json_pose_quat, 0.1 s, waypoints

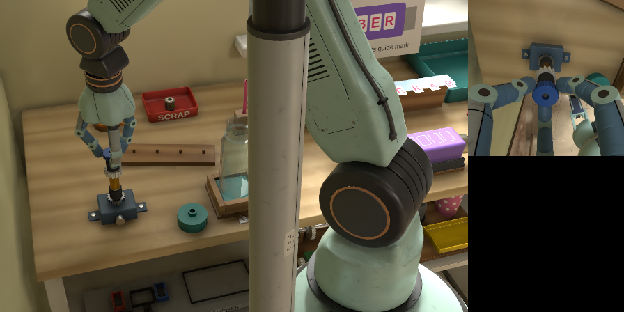R 416 187 157, 0 0 -100, -67 -74 0, 28, tips 0 -22 147, 18 11 147, -21 10 147. Base. Camera -378 503 889, 60 -45 -66, -56 -83 5
{"arm": {"position": [0.416, 0.187, 0.157], "rotation": [0.002, -0.933, 0.359, -0.001], "gripper": 0.028, "thumb": [0.000, -0.022, 0.147], "index": [0.018, 0.011, 0.147], "middle": [-0.021, 0.010, 0.147]}, "base": [0.000, 0.000, 0.000]}

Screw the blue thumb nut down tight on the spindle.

{"arm": {"position": [0.416, 0.187, 0.156], "rotation": [0.002, -0.989, 0.149, 0.000], "gripper": 0.035, "thumb": [0.000, -0.026, 0.146], "index": [0.022, 0.013, 0.147], "middle": [-0.023, 0.012, 0.147]}}
